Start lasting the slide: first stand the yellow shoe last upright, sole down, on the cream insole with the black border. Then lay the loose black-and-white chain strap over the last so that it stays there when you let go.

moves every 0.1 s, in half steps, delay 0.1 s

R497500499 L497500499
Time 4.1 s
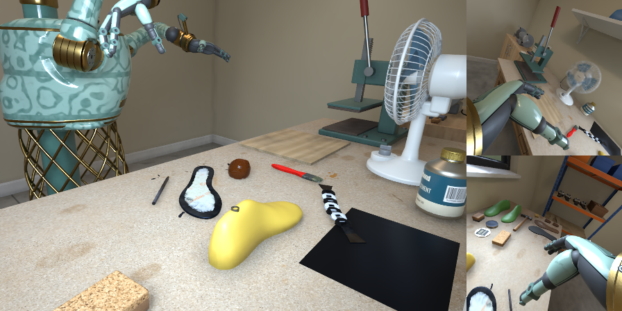C519 R458500402527593475425504434081t513490603i518589604m503590605e420450464 L488502523541529414414481452080t513510603i518411604m503411605e417483593

R497504499 L497502499
R499514498e504514499 L499512498e503512498
R498526497e503528498 L498526497e503526498
R498538497e503538498 L498536497e503536498
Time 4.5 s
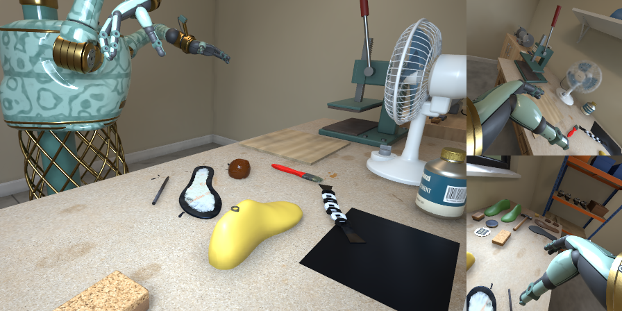C519 R458501402528593475425504434081t513490603i518589604m503590605e420451464 L488504523541529414414481452080t513510603i518411604m503411605e417484593

R499548498e504542499 L497546499e504542499
R497554499e507544500 L497552499e504546499
R497546499e506544501 L497546499e504544499
R497540499e504542499 L497540499e503540498
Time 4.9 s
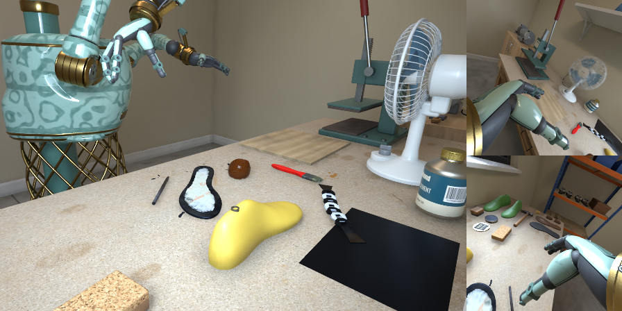C519 R458512402527593475425504434081t513490603i518589604m503590605e421460464 L488515523541529414414481452080t513510603i518411604m503411605e417493593

R496540498e503540498 L499540498e503540498
R496542498e503542498 L498540497e503540498
R499542498e504544499 L498540497e502540499
R499540498e504544499 L497540499e502540499
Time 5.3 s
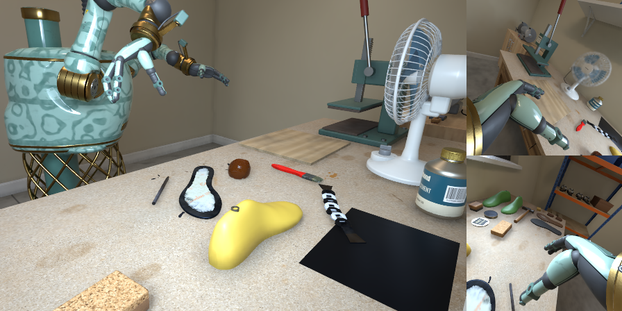C519 R458521402527593475425504434081t513490603i518589604m503590605e421469464 L488524523541529414414481452080t513510603i518411604m503411605e418502593

R499540498e503542498 L497540499e502540499
R497542499e503542498 L497540499e502542499
R497542499e503542501 L499540498e503542498
R497540499e504542499 L499540498e503540498
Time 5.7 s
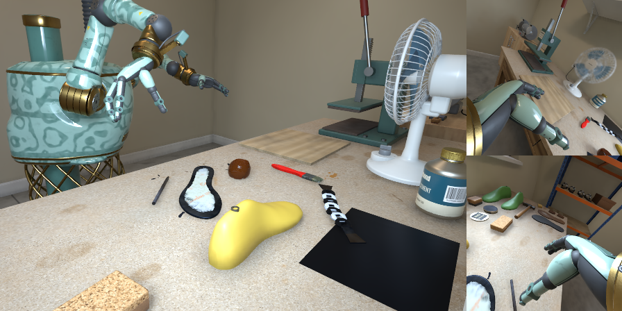C519 R458529402527593475425504434081t513490603i518589604m503590605e421478464 L488532523541529414414481452080t513510603i518411604m503411605e417512593

R499540498e504542499 L497540499e502538499
R499536498e503540498 L497536499e502538499
R497528499e501538497 L499526498e501534497
R496516498e501526497 L499514498e501520497
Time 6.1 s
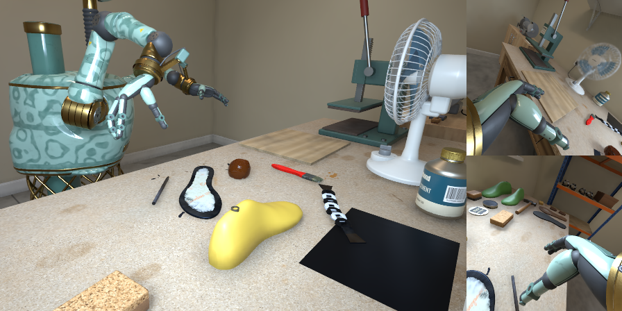C519 R458539402527593475425504434081t513490603i518589604m503590605e421487464 L488541523541529414414480452080t513510603i518411604m503411605e417520593

hold
hold
hold
hold
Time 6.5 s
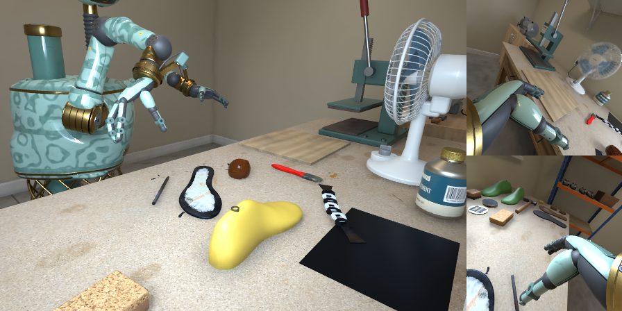C519 R458540402527593475425504434081t513490603i518589604m503590605e420490464 L488542523541529414414481452080t513510603i518411604m503411605e417523593

R517502489498484504500t500501500
R533500478494470506500t500507502i500496501m500498500
R538500475494464509500t500502501i500498501
R538498475492464510500t500502501i500498501m500497500
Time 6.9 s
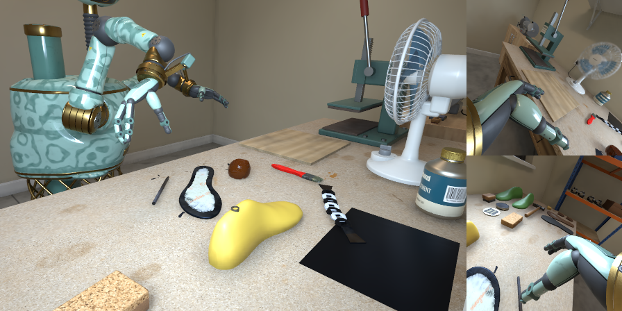C519 R461540400528593476433501426081t513491604i518588605m503589605e421490462 L488542523541529414414481452080t513510603i518411604m503411605e417523593

R538498475491464508500t500499500
R538500475493464507500t500501500i500498500m500497500
R537498473493464507500t500508502i500495502
R537498473493464507500t500502500i500499500m500497500
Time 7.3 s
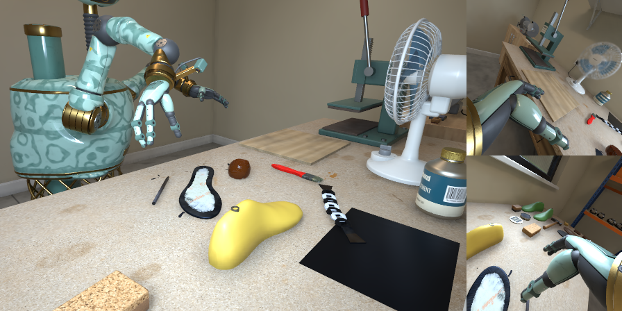C519 R471539394527594479459491409080t513493604i518584606m503586605e424490457 L488542523541529414414481452080t513510603i518411604m503411605e417523593

R537498476494464509500t500508502i500498501m500497501
R537498476492464510500t500519502i500490502m500492501 L497500499
R538500475491464508500t500501500i499500500m500499500
R538502475493464507500t500510501i500493501m500496500
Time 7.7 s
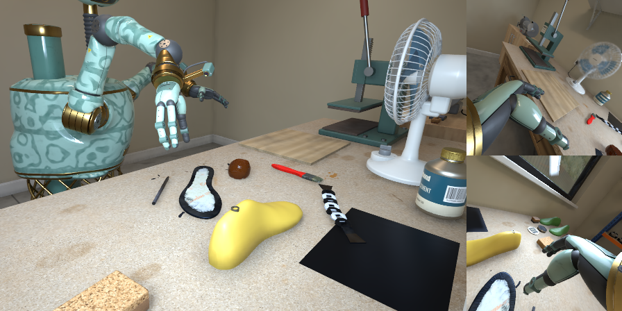C519 R480539388525595481486484402061t513506607i518578607m503580606e425490451 L488542523541529414414481452080t513510603i518411604m503411605e417523593

R537502476493464507500t500489497i500507498m500501499
R537502476493464507500t500493498i501505498
R539502476493464507500i500508498e507510450
R539504476493464507500t500496499i500505498
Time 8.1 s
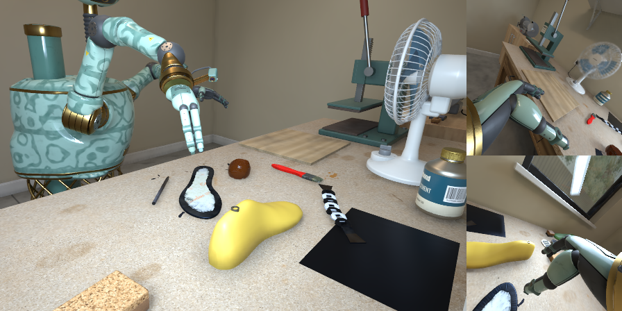C519 R489539383524596483515479403067t513500605i518578607m503580605e427491443 L488542523541529414414481452080t513510603i518411604m503411605e417523593

R538504475493464507500i500504498
R538506475491464508500i500504498
R538508477491464508500t500507501m500498500
R539508479494464509500t501522500i500494501m500493500
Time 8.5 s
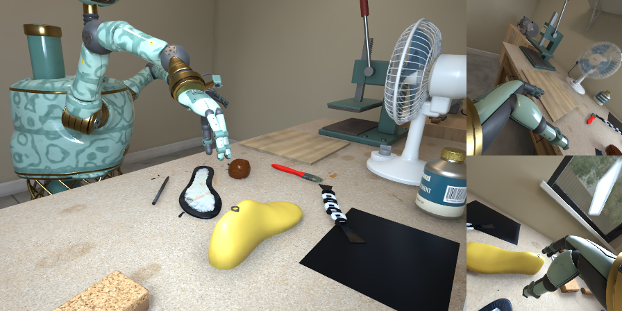C519 R498540377522596484542476412070t512498605i517579607m503581605e428495431 L488542522541530414414481452080t513510603i518411604m503411605e417523593

R538508477494464509500t500499500i500504498m500501500
R537510476493464507500i500505498m500502500
R538508477493464507500
R536506478493466507500
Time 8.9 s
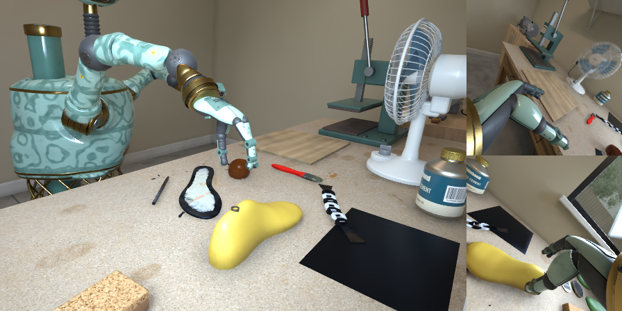C519 R507543372519597485565476428065t513501605i517578607m503580605e431503419 L488542522541530414414481452080t513510603i518411604m503411605e417523593

R520504487493480504500i501504498
Ri501505498
R498498504499498498500t501512501i500499500m500496500
Rt501527500i500490502m500491500
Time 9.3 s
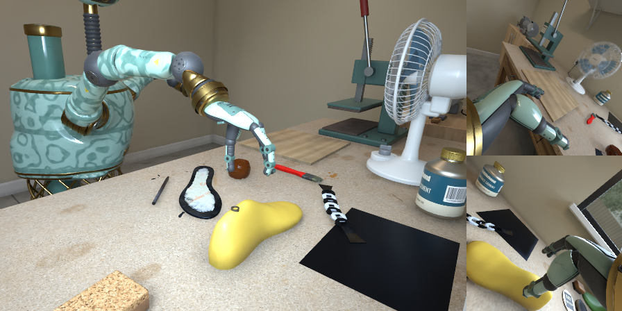C519 R511544369518597485574476438070t512498605i518580607m503580605e435510414 L488542522541530414414481452080t513510603i518411604m503411605e417523593

R497498502t502537496i499482501m500488499
R498506501t500492498i500508497m500502500
R500536500t499480499i500512497
R503564498t499481500i501505497m500501500
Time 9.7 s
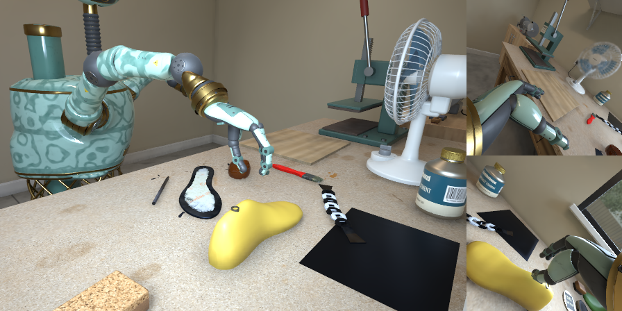C519 R511545369519597485575476438042t513519605i517572608m503574605e435510414 L488542522541530414414481452080t513510603i518411604m503411605e417523593

R505572497t500489499i501502498m500502500
R504568495i500500499
R504562495t500497500i500502500m500502500
R505554497498500501500
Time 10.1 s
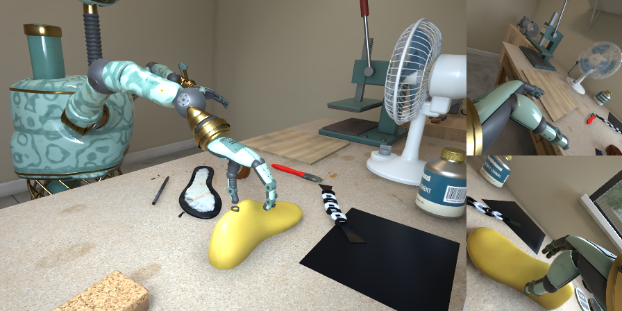C519 R513560368519597485575476438063t513502604i518578605m503577605e437514413 L488542522541530414414481452080t513510603i518411604m503411605e417523593

R502540499
R500526500
R498514501
hold
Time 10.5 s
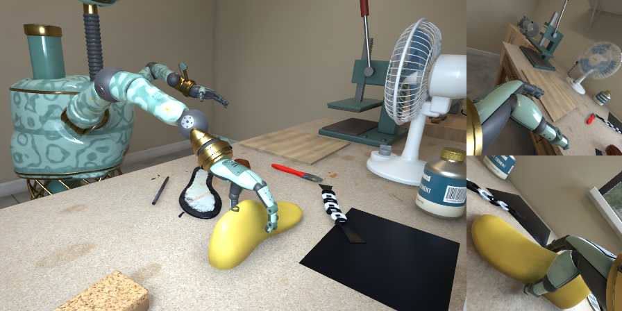C519 R514568367518597484575476438064t513501604i518577605m503577605e440518413 L488542522541530414414481452080t513510603i518411604m503411605e417523593

hold
Rt500504500i500496500m500496500
Rt500505500m500495500
Rt500505500i500496500m500495500
Rt499500500i500495500m500495500
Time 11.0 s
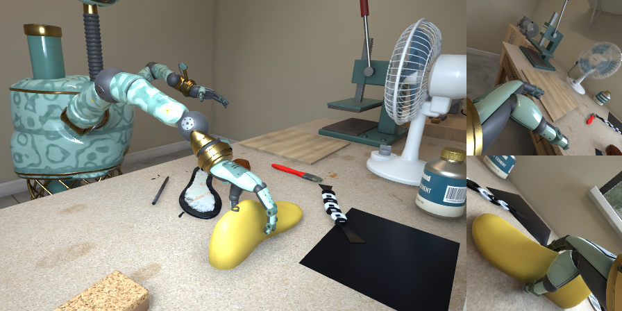C519 R514569367518597484575476438058t513504604i518574605m503574605e440518413 L488542522541530414414481452080t513510603i518411604m503411605e417523593

Rt500499500i500500499m500495500
Rt500509500i500496500m500498500
Rt502527497i500486499m500494499
Rt503542490i499475497m500489498
Rt504544487i499472495m500486497
Rt504544486i499470493m500483496
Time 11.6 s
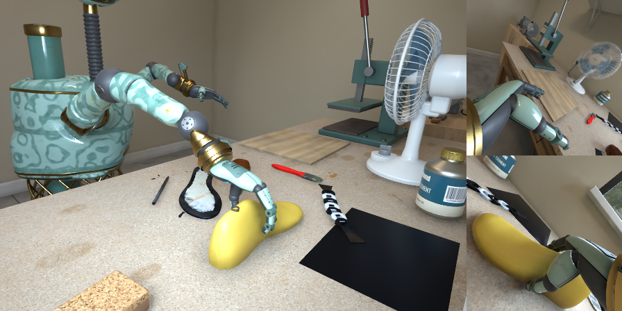C519 R514569367518597484575476438053t513507605i518572605m503572605e440518413 L488542522541530414414481452080t513510603i518411604m503411605e417523593

Ri500469493
hold
hold
hold
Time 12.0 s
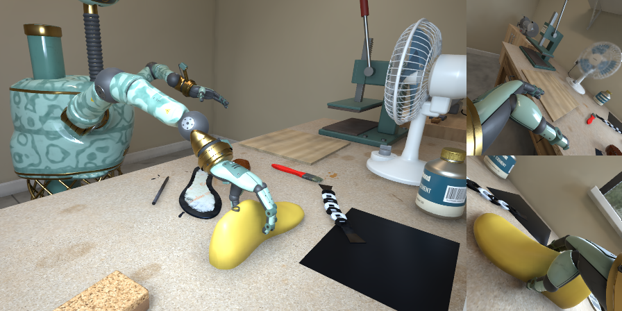C519 R514569367518597484575476438052t513508605i518572605m503571605e440518413 L488542522541530414414481452080t513510603i518411604m503411605e417523593

hold
R495498503
R493496504
hold
hold
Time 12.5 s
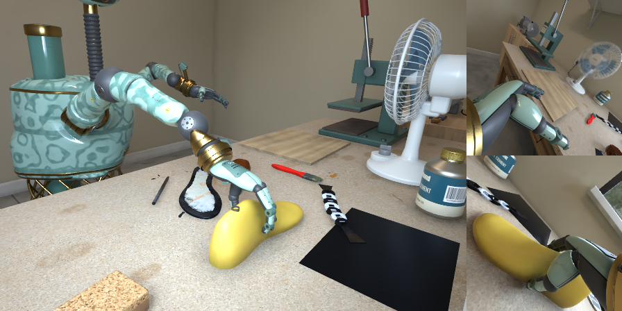C519 R514569367518597485575476438052t513508605i518572605m503571605e440517413 L488542522541530414414481452080t513510603i518411604m503411605e417523593

R498484504499500498500
R497470502
R490460499501504497500
R478458495501510497500
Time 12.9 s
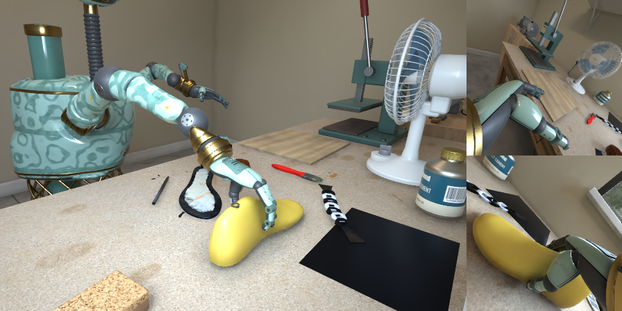C519 R514566367518597484575476438052t513508605i518572605m503571605e439516413 L488542522541530414414481452080t513510603i518411604m503411605e417523593

R462466489499520498500
R452478482499530498500
R456490484500534500500e507484522
R465496487500536500500e517494522
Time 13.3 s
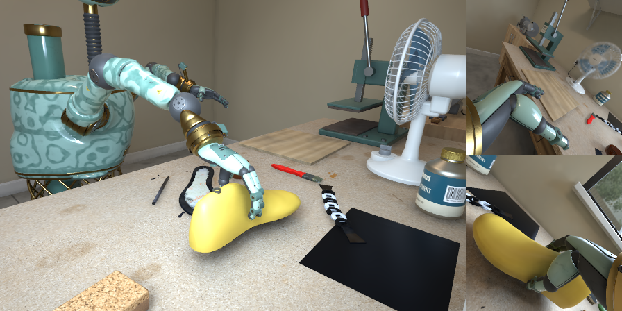C519 R507560364517597482565475428052t513508605i518572605m503571605e437510416 L488542522541530414414481452080t513510603i518411604m503411605e417523593

R471498488498536501500
R469498489498536501500
R469498489500536500500
R469498489500536500500
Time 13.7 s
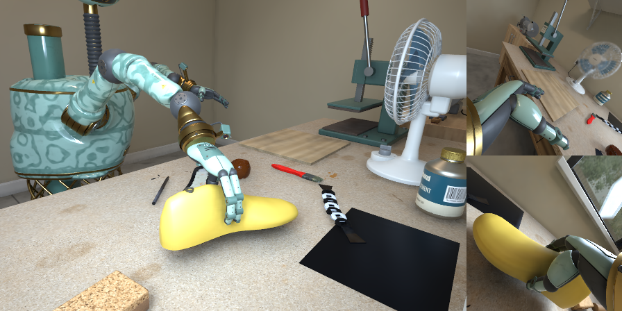C519 R500560360511597478543476413052t513508605i518572605m503571605e440509421 L488542522541530414414481452080t513510603i518411604m503411605e417523593

R469498489500536500500
R469496489499536498500
R469498489500534500500
R470498491498534501500
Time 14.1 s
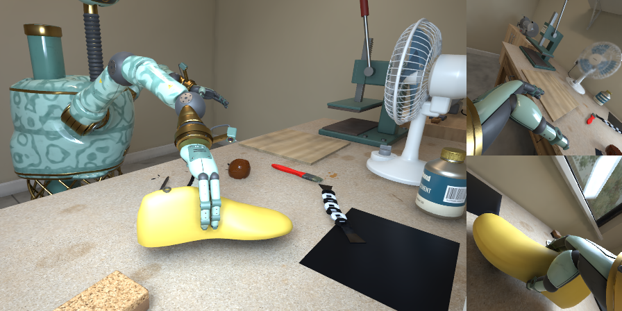C519 R494561357505597476517476405052t513508605i518572605m503571605e444510424 L488542522541530414414481452080t513510603i518411604m503411605e417523593

R469498489498536501500
R467496486500534500500
R456498481500528500500t505544485
R451498480500524500500
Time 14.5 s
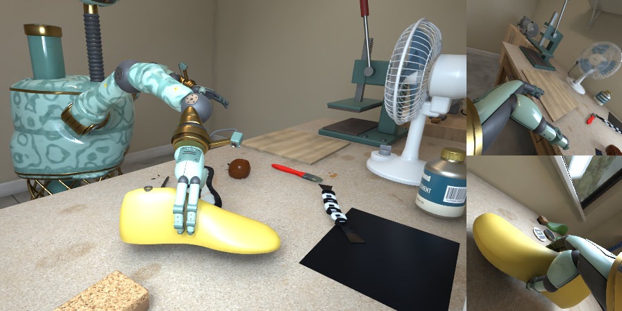C519 R488561354499597476492476403052t513507605i518572605m503571605e447515423 L488542522541530414414481452080t513510603i518411604m503411605e417523593

R466496489
R487494499500504500500
hold
R496496505
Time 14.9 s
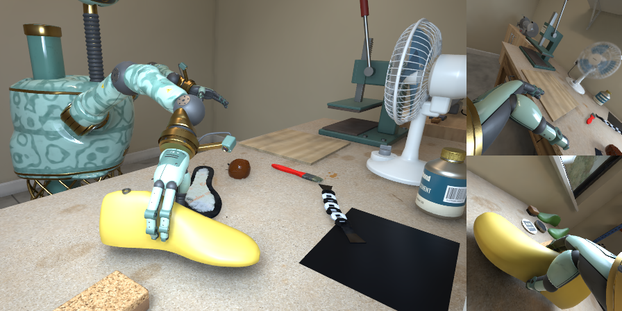C519 R481561350496597477481476405052t514508605i518572605m503571605e446515422 L488542522541530414414481452080t513510603i518411604m503411605e417523593

hold
hold
R497508502
R497520502
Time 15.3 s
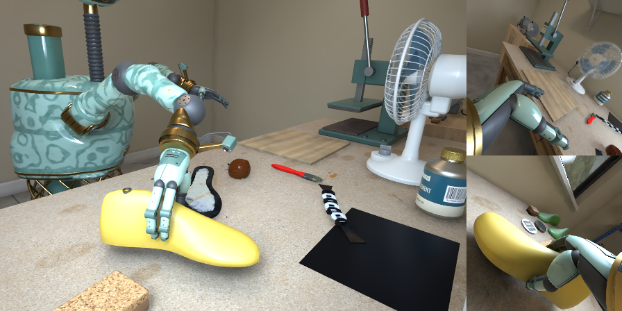C519 R481561351496597477481476405052t514508605i518572605m503571605e446515422 L488542522541530414414481452080t513510603i518411604m503411605e417523593

R497524502
R497526502t503534492i498477496m501487498
R497520502t501512499i499492499m500496499
R495510503t500499500i500501500m500501500
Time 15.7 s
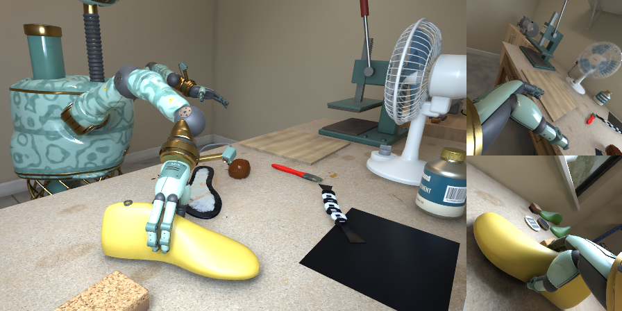C519 R481566350496597477481476405052t514507605i518572605m503571605e447517422 L488542522541530414414481452080t513510603i518411604m503411605e417523593

Rt499498500i501502500m500502500
R498498504t499498499i501503500m500503500
R497500502t500497499i501504500m500504500
Rt500491499i500509500m500508500
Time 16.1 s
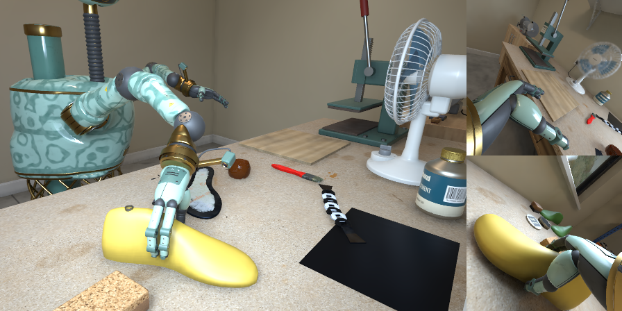C519 R481568350496597476481476405057t514504605i518574605m504573605e448518422 L488542522541529414414481452080t513510603i518411604m503411605e417523593

Rt499495500i500506500m500506500
Rt499498500i499501500m500501500
Rt499502501i499496500
hold
R498494504t500500501i500499500m500501500
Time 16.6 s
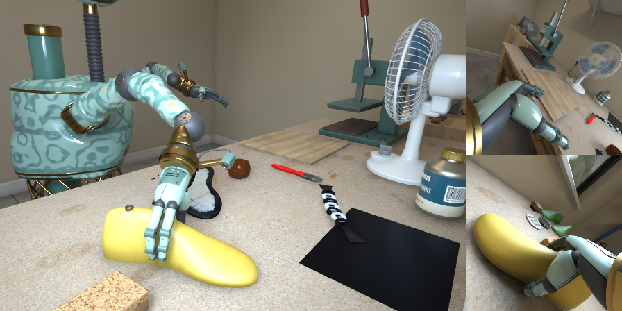C519 R481569350496597477481476405067t513499604i518580605m503578605e448518422 L488542522541530414414481452080t513510603i518411604m503411605e417523593

R498474504m500501500
R499452506t500499500i500502500m500502500
R498434508
R499422513t500498500i500502500m500502500
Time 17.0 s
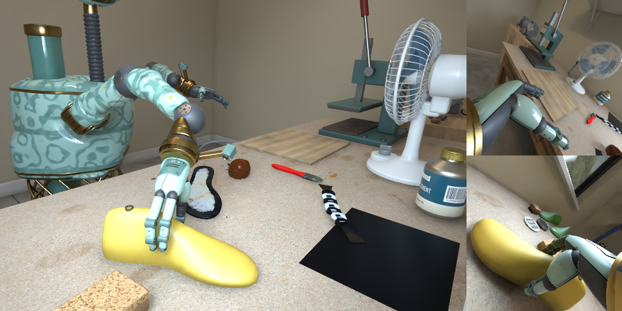C519 R481564351496597477481476405067t513499605i518579605m503579605e447516422 L488542522541530414414481452080t513510603i518411604m503411605e417523593

R506422520499496498500
R519430528498490497500
R536454541499480496500
R550476551502470492500
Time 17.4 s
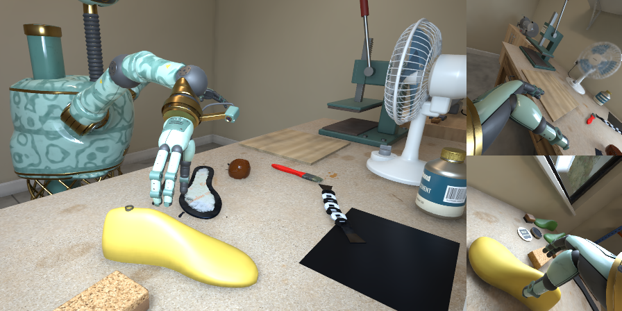C519 R484547354498597476484476404071t513497605i518580605m503580605e444511424 L488542522541530414414481452080t513510603i518411604m503411605e417523593

R558488555501464490500e493478522
R562492557501462490500e495484518
R563494559501462490500e498490516
R562494557502464489500
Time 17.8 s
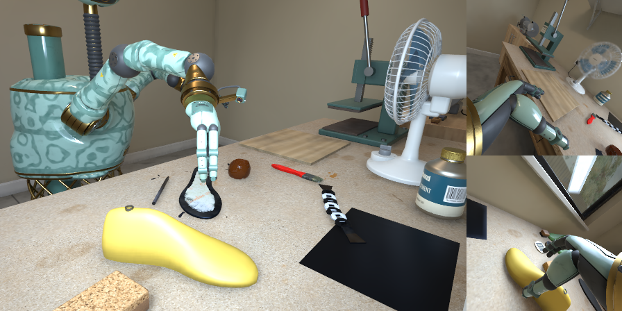C519 R497544366510597477507477403071t513497605i518580605m503580605e443506429 L488542522541530414414481452080t513510603i518411604m503411605e417523593

R561494556502464489500
R561498556501464490500
R560504554501464490500
R559512552502462489500
